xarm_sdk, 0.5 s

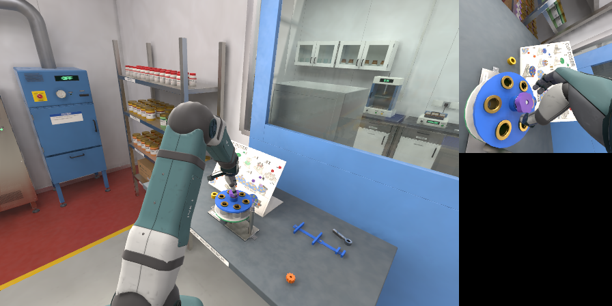R 601 -301 188, -3 -30 -95, 99 -13 1, 62, tips 15 8 124, 21 86 125, 4 85 125. Base. Camera -208 -69 729, 89 -22 -40, -22 -97 5
arm.set_servo_cartesian([600.7, -300.7, 188.3, 179.7, 17.6, 82.7])
arm.set_gripper_position(553)
arm.move_thumb(14.7, 7.9, 124.1)
arm.move_index(21.3, 85.7, 125.4)
arm.move_middle(3.7, 85.2, 124.8)
base.move(0.0, 0.0, 0.0)

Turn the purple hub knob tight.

arm.set_servo_cartesian([599.1, -299.2, 175.0, 180.3, 17.3, 82.5])
arm.set_gripper_position(451)
arm.move_thumb(14.7, 13.9, 124.1)
arm.move_index(21.3, 79.7, 125.4)
arm.move_middle(3.7, 79.3, 124.8)
